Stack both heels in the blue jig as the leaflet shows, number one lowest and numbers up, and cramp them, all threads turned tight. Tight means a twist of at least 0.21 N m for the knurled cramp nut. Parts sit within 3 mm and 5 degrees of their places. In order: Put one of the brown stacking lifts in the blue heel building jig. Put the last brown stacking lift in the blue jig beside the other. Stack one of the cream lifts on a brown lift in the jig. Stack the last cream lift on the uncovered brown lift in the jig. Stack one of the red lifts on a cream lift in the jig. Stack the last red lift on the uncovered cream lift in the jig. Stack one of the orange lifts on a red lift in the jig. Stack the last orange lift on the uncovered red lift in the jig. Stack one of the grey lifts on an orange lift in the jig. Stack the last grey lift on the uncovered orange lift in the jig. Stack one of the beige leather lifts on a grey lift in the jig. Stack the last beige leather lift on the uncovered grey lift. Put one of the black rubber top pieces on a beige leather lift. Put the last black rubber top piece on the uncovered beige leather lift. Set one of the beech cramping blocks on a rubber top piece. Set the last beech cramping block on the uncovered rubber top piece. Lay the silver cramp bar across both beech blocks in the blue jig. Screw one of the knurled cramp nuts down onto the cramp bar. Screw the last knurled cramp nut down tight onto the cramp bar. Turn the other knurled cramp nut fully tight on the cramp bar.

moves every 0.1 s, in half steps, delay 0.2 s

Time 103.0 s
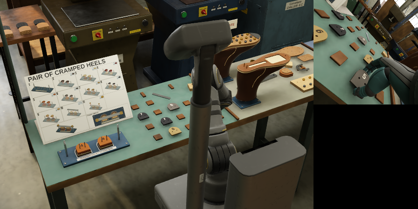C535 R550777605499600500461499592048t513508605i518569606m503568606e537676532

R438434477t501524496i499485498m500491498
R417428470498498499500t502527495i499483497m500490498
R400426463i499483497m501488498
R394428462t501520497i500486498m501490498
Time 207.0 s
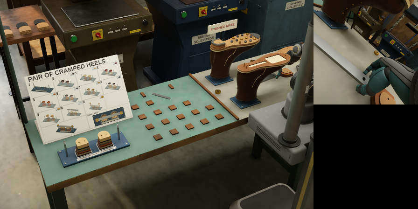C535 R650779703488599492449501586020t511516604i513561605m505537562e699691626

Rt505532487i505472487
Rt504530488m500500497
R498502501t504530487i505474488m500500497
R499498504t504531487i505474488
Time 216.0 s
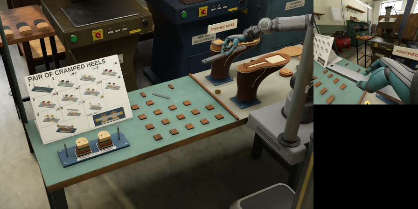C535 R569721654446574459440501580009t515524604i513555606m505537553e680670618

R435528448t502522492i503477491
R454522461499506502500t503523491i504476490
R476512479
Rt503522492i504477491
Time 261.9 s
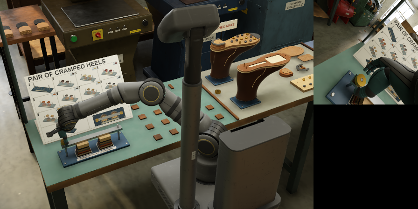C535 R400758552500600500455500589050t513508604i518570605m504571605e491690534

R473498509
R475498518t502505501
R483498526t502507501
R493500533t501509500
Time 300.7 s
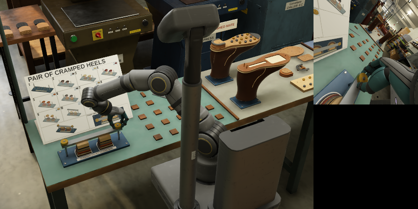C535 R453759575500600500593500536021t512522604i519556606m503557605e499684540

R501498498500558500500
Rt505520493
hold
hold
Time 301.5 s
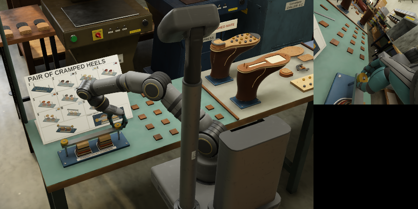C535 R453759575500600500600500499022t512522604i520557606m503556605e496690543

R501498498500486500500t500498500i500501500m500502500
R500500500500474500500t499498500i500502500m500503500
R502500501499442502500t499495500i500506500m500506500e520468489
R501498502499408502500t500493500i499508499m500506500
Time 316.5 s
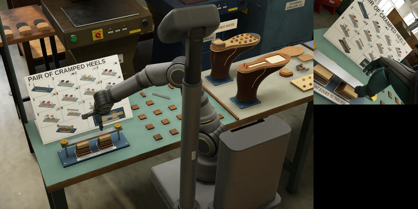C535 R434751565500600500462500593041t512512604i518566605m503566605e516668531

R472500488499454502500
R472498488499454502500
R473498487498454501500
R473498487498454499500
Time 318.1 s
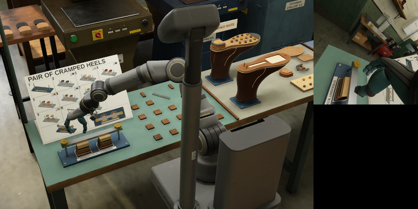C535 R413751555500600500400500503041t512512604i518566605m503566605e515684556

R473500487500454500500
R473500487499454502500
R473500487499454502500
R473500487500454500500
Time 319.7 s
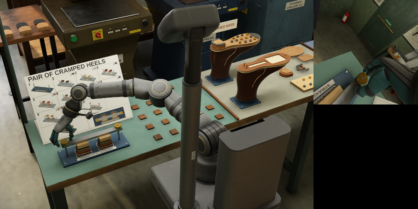C535 R401759550500600500420501441041t512512604i518566605m503566605e498709560

Rt500503500i500497500m500497500
R503496503500502500500t500505500i500495500m500495500
R503496503500504500500i500495500m500495500
R501496502499506502500t500504500i500495500m500495500
R502498501499506502500t500504500i500495500m500495500
R502498501500508500500i500495500m500495500
R502498501500518500500t500504500i500495500m500495500
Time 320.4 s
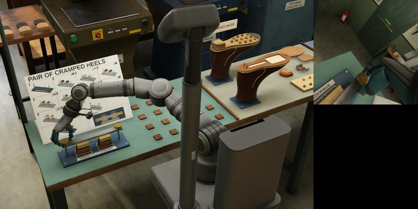C535 R401759550500600500418500443030t513517604i518560605m503560605e499709561

R501498502500532500500t500504500i500500499m500495500
R503498503500552500500t500504500i500501500m500495500
R504498501500570500500i500496499m500499499
R504498499500582500500t501510497i500489498m500497498
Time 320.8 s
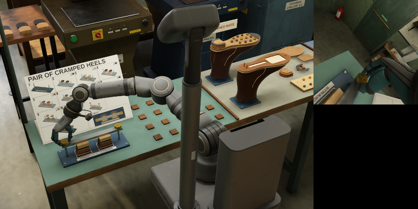C535 R401759550500600500411500454024t512521604i518559605m503556606e502704561

R504500499500586500500t503518495i499484496m500494497
R504498501500586500500t505520493i499484495m500492497
R503498503499588502500
R503498503499588502500t508519494m501492497e475456413
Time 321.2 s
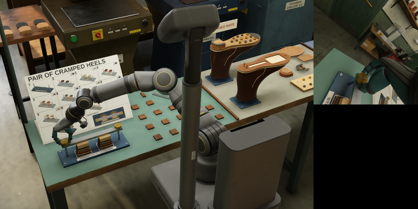C535 R401759549501600500400501502021t509522604i518557605m503556605e502689551

R503496503502590501500
R503496503502590501500
R504496501502584501500
R504496501502560501500t510519494
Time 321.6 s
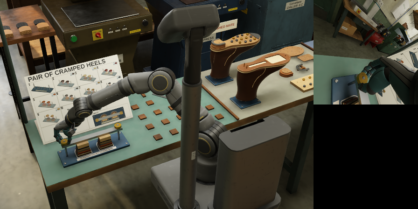C535 R401759550500600499415501552021t508523604i519557605m504556605e498683536

hold
R499496498t511519494i498485495m500498499
hold
hold
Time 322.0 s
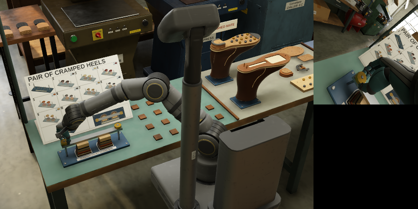C535 R402759550500600500436500577017t508523604i519556605m504551604e495684532

R499496498500498500500t509515496i499488497m500499500
R499496498500496500500t503505499i500496499
R499496498500492500500t500499500i500501500m500501500
R499496498500490500500t500499500i500501500m500501500
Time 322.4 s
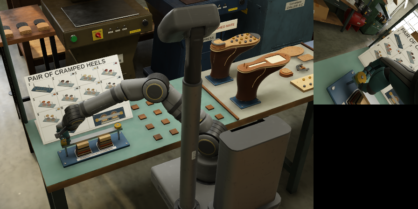C535 R402759550500600500436500577018t508523604i518556605m504551604e495684532

R499498498500486500500t501499500i500502500m500502500
R499498498500476500500t501498500i500502500m500503500
R501498498500446500500t502495500i500506500m500508500
R502500499498416499500t504492501i500507500m500512501
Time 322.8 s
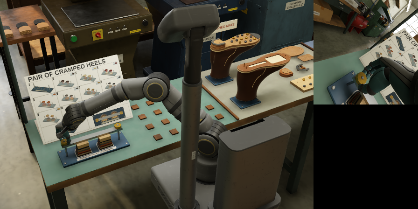C535 R402759550500600500429500571023t507520604i518559605m504554604e496684533

R502502501498396499500t504493501m500513501e540520593
R501500502498390499500t503497501i500502500m500507501
R499496504499388502500t502499500m500501500
R499492504497386503500m500498500
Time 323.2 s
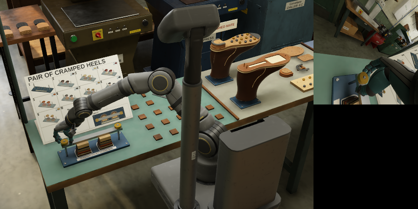C535 R402759549502600500402502522040t511513605i518565605m504567605e501686546

R499492504497386503500
R500496506498392501500
R503500505498424501500
hold
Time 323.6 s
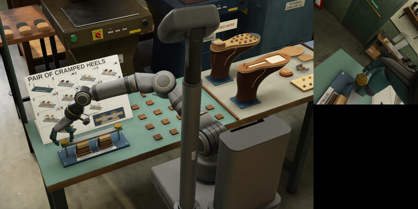C535 R401758550500600501411501455039t512513605i518565605m504565605e501704560

hold
hold
hold
R502500499t500503500i500497500m500498500
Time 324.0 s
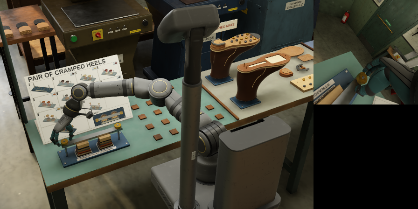C535 R401759550500600500419500441039t512513605i518565605m504565605e499709560

R504500499500502500500t500505500i500495500m500495500
R504500499500504500500i500495500
R502498501500506500500t500505500i500495500m500495500
R502498501500506500500t500504500i500494500m500495500
R502498501500508500500t500504500i500494500m500495500
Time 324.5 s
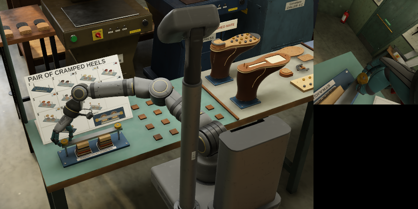C535 R402759550500600500418500442029t513518605i518560606m504560605e499708560

R503498503500518500500t500504500i499500500m500495500
R503498503500532500500t500505500m500501500
R503498503500552500500t501507498i499492498m500498499e525456500
R502498501500570500500t502514496i500485496m500495498
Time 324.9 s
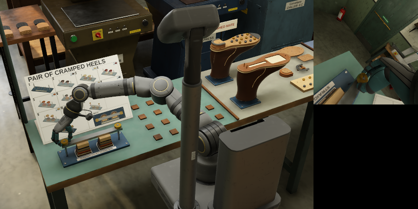C535 R402759550500600500413500451024t512521605i518559606m503557606e501705561

R502500501500582500500t503517494i500483495m500492497
R504500501500586500500t504519494i499484495
R503498503500588500500t506520493i498485495m500492497
R505498505500588500500
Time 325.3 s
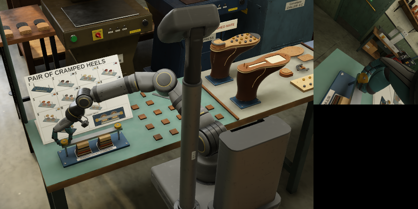C535 R401759549501600500400501495021t510523604i519555605m503558605e503692555

R504498507502588501500t506519494
R504496507502590501500
R506496508502590501500
R506496508502586501500
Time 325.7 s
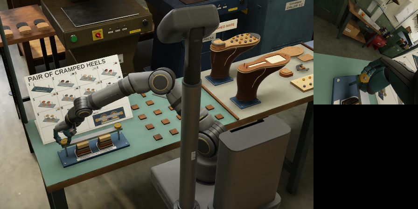C535 R401759548501600499411501546021t510524604i519555605m503559605e499683539

R508496510502560501500t509518494m501489496
R508496510502532499500
R510496511502514499500t513518494
hold
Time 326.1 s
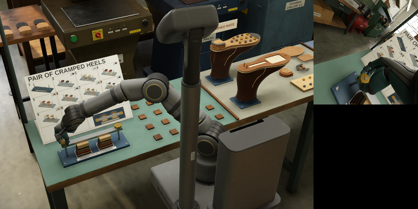C535 R401759548499600499434500575020t507524603i521554605m503559605e495684531

hold
Rt513518494i496486495
Rt510514496i497489496m500491497
R510498511501502498500t503505499i499496499m500497499
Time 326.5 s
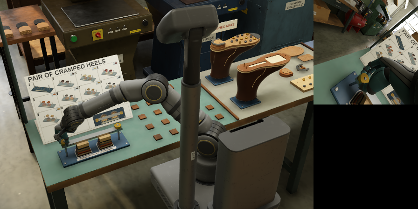C535 R401759548499600500435500576020t508524603i521554605m503559605e495684530

R510498511501498498500t499500500i500501500m500501500
R508498510501496498500t500499500
R508498508501494498500t500498500i499501500m500502500
R502500501501488498500t500498500i500501500m500503500
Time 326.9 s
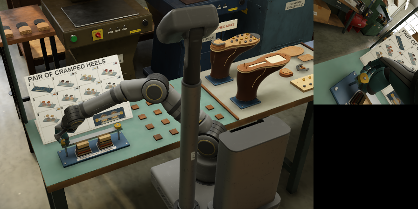C535 R402759550500600500434500575023t508522604i522557606m503559605e495684531

R501500498500476500500t500494500i499506500m500506500
R500500500500448500500t502492500i498508499m500506500e523494539
R502500501498418499500t504494501i497507500m500503500
R501500502498396499500t504496501i497503500
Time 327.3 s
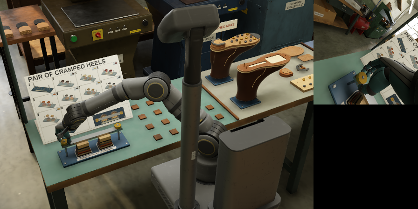C535 R402759549500600500424500564033t508517604i521562606m503565605e497683534

R501500502498388499500
R499496502499386502500
R499492504499386504500
R499492504497386503500
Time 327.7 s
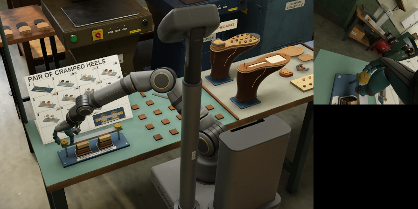C535 R402760549502600501400502505039t512513605i518565606m503566606e502689551

R500494506497392503500
R501498504496424501500
hold
hold
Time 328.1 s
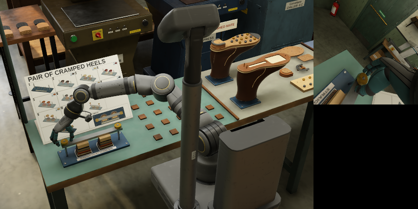C535 R401759550500600501417501445040t512513605i518565606m503566606e500707560

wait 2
Rt500504500i500497500m500497500
R502500501499502502500t500506500i500494500m500494500
R501500502499504502500t500506500
R501498502500506500500t500506500i500494500m500494500
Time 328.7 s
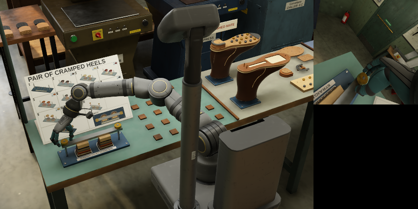C535 R402759550500600500419500441037t512515605i518564606m503564605e499708560

R501498502500506500500t500505500i500494500m500494500
R502498501500508500500t500505500i500499500m500494500
R502498501500518500500t500500499m500494500
R501498502500530500500t501508498i500493498m500498499e517478505
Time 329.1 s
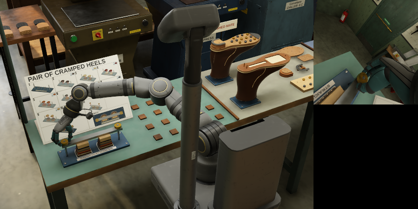C535 R401759550500600500418500443025t512520605i518559606m503557606e499707560

R501498502500550500500t502516495i499487496m500496497
R503498503500568500500t503522493i499484495m500493496
R503498503500580500500t503522493
R503498503500584500500
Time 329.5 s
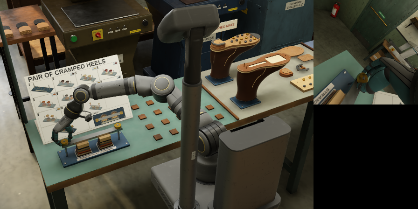C535 R401759549501600500407500463022t511522604i518557605m503557605e503700560

R504498501500584500500t506521493
R504498501502584501500t508520494i499485496
R504498501502584501500e478454411
R504496501502580501500t513518494i498485495
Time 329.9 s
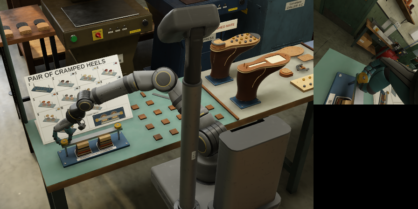C535 R401759550501600499401501512019t506525603i519557605m503555604e502686547

R503496503502556501500
R503496503502530501500
Rt513519494i498484495m501494498
hold
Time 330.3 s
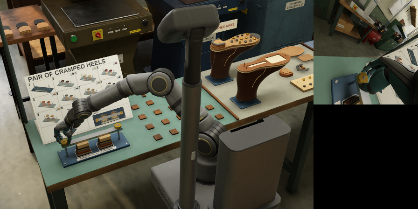C535 R402759550500600500414500551019t509524604i519557605m503555604e499683537

hold
hold
R499496498500498500500t506516495i498486496m500498499
R499496498500496500500t502506499i499495499m500499500
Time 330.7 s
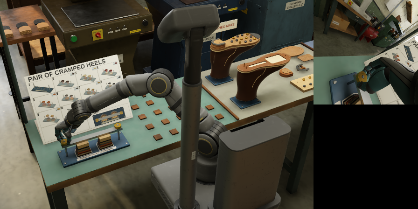C535 R402759550500600500415500553019t513524604i519558606m503553604e499683537

R499496498500492500500t499500500i500501500m500501500
R501498498500490500500t500499500m500501500
R501498498500486500500t501499500i501502500m500502500
R502500501500476500500t501498500i500502500m500503500
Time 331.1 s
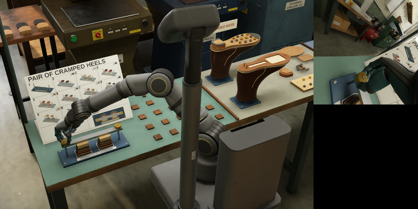C535 R402759550500600500414500551022t511522604i518559606m503554605e499683538

R502500499498446499500t501495500i500505500m500506500
R502502501498414499500t501492500i499507500m500510500
R499498502498394499500i499505500m500510500
R499494504499386502500t500496500i499502499
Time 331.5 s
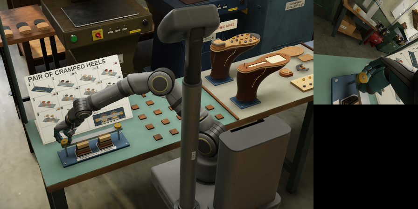C535 R402759549501600500405501530029t512519604i519562606m503559605e501685545

R498492506497384503500m500501501
R501496504497390503500i500499500
R503500505495422503500
R504502501498460501500
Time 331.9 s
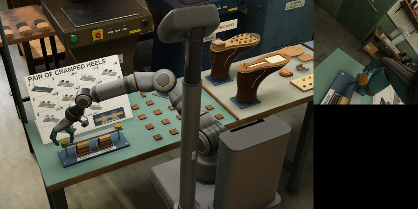C535 R401758549501600501407501463040t512513604i518566605m503567605e501703560

hold
hold
hold
R502498501500502500500t500503500i500497500m500496500
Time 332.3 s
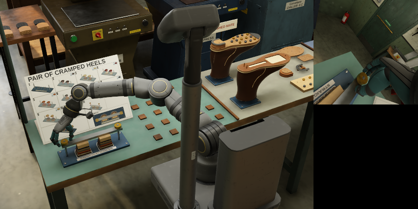C535 R401759550500600500420500440039t512513604i518565606m503566606e499708560

R502498501500504500500t500505500i500494500m500494500
R501498502500504500500
R501498502500506500500t500505500i500494500m500494500
R501498502500506500500t500504500m500494500
R504498501500508500500t500504500i500499500m500494500
